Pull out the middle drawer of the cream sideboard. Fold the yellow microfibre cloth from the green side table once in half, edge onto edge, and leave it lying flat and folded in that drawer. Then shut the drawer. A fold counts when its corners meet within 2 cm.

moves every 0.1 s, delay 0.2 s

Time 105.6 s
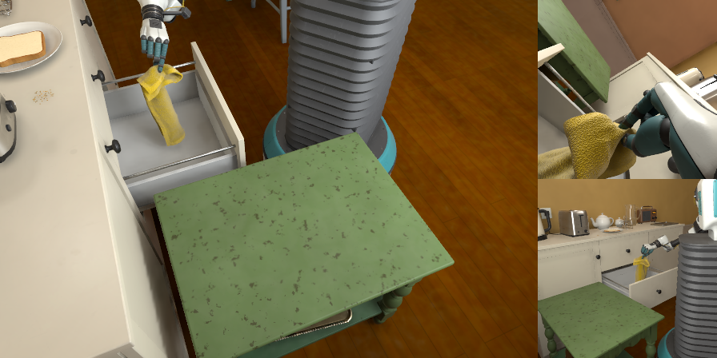C553 R418678486486582444546456423000t506536624i517548625m506545563r490543556l478542551e466620574

R504497482506481512500
R504497482506482513500
R504497482505481513500
R505497481505481512500
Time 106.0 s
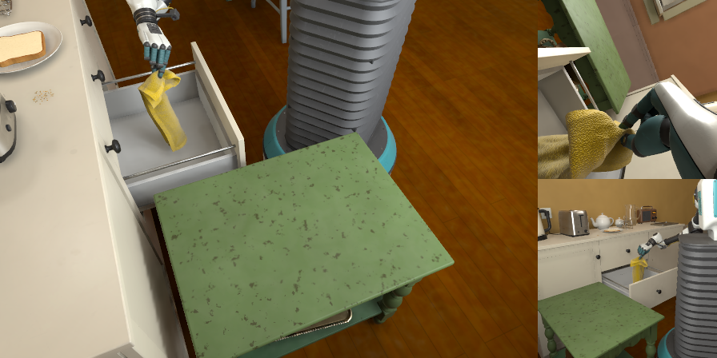C553 R419678479486584447570471435000t507536624i517548625m506545563r490543556l478542551e462622565

R505497481505481512500
R505496481505481512500
R505497482505481512500
R505497482505481512500
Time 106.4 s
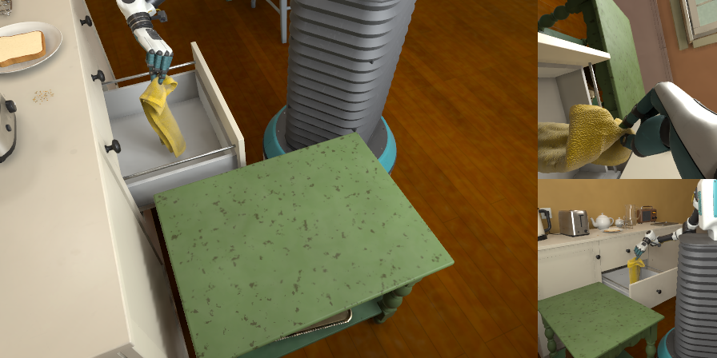C553 R420678472485585449588488454000t507535624i517548625m506545563r490543556l478542551e460623554

R504497483506481512500
R504497483506481512500
R504497483505480511500
R505498484505480511500
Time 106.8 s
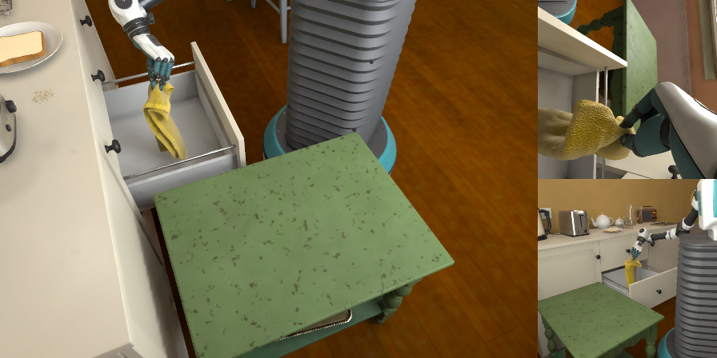C553 R422677465484586451597506478000t508535624i517548625m506545563r490543556l478542551e458623543

R505498485506481510500
R504497486506481510500
R504497486505483509500
R504497488505485508500
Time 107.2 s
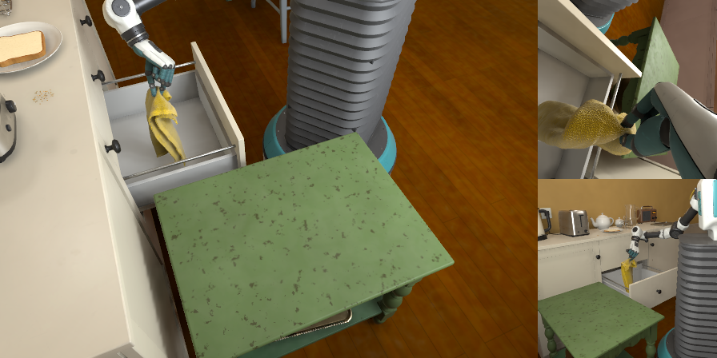C553 R423678459484587454598520505000t508535625i517549625m506545563r490543556l478542551e458623531

R503498491505488506500
R502497493504490505500
R502497496502493503500
R502497498501496502500
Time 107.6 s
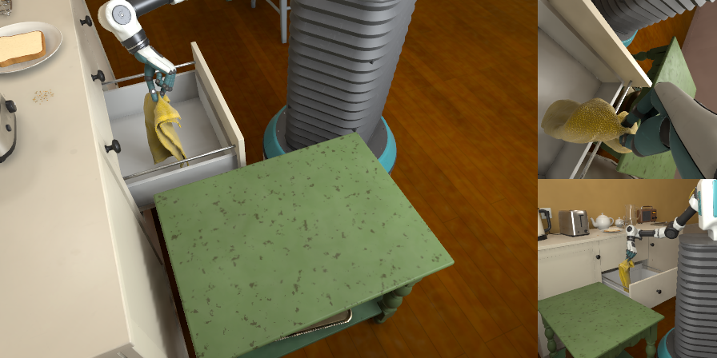C553 R424677454484588456593528525000t508535625i517549625m506545563r490543556l478542551e459621524

R502498499
hold
R501498500
hold
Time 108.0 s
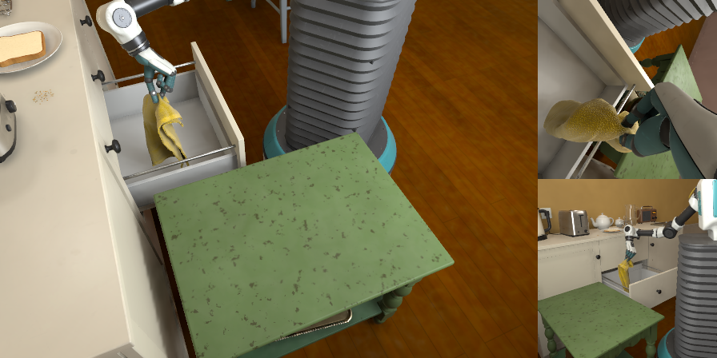C553 R424677453485589456590530530000t509535625i517549625m506545563r490543556l478542551e459621523

hold
hold
hold
hold
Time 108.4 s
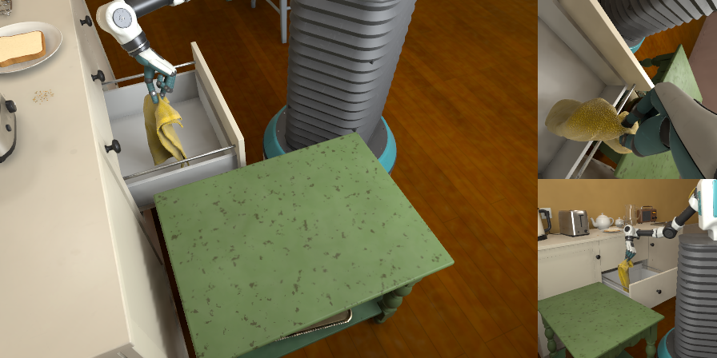C553 R424677453485589456591530530000t509535625i517549625m506545563r490543556l478542551e459621522

hold
hold
hold
hold
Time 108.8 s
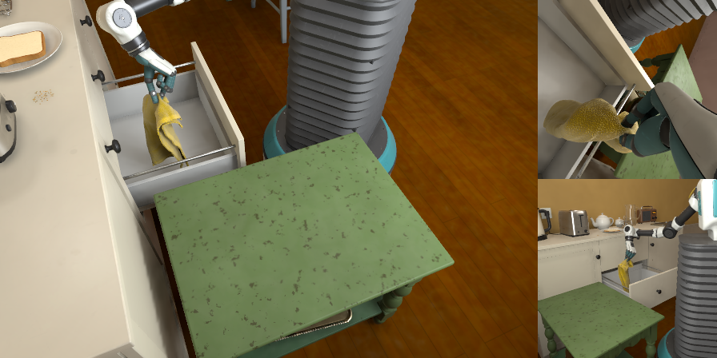C553 R424677453485589456591530530000t509535625i517549625m506545563r490543556l478542551e459621522

hold
hold
hold
hold
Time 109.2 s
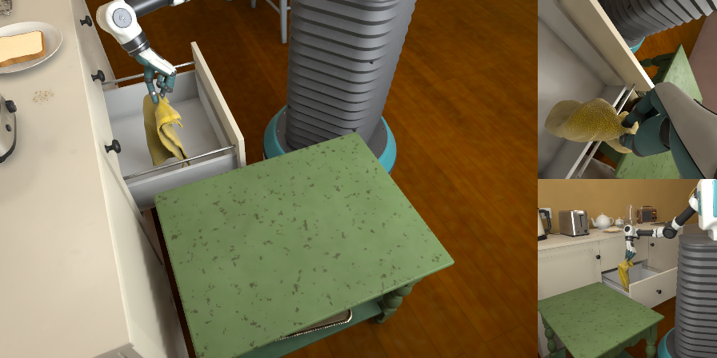C553 R424677453485589456591530530000t509535625i517549625m506545563r490543556l478542551e459621523

hold
hold
R501499499
R501499497500499501500
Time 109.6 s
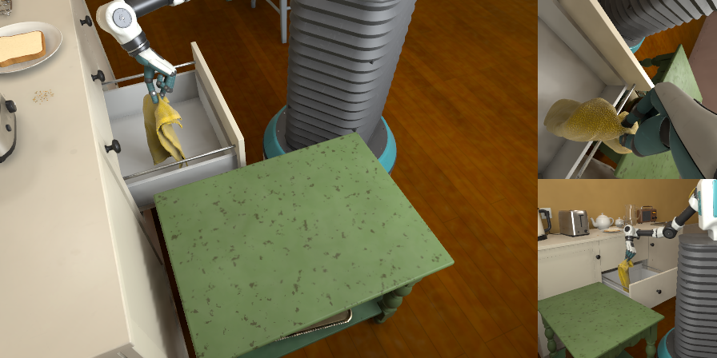C553 R424677453485589456591530530000t509535625i517549625m506545563r490543556l478542551e459621523

R500500495499498502500
R499500493499498502500
R498502492499497502500
R498502490499497503500
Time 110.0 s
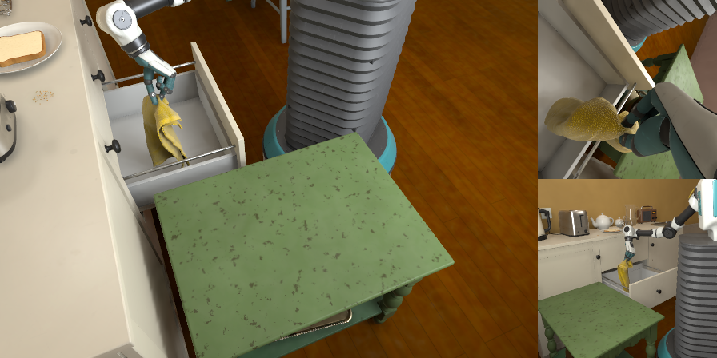C553 R423678451484588456590532531000t509535625i517549625m506545563r490543556l478542551e459621521

R498503489498496503500
R498503489498496503500
R497504490499496503500
R497505491499496504500
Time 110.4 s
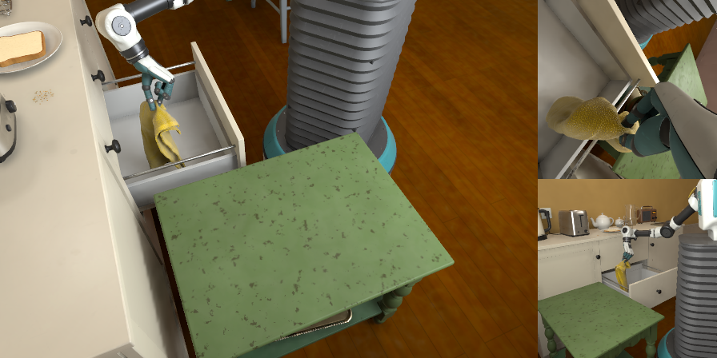C553 R422680447483587453587536535000t509535625i517549625m506545563r490543556l478542551e459620516

R498504492499496503500
R498503495500497502500
R498504498500497502500
R499505502501498502500
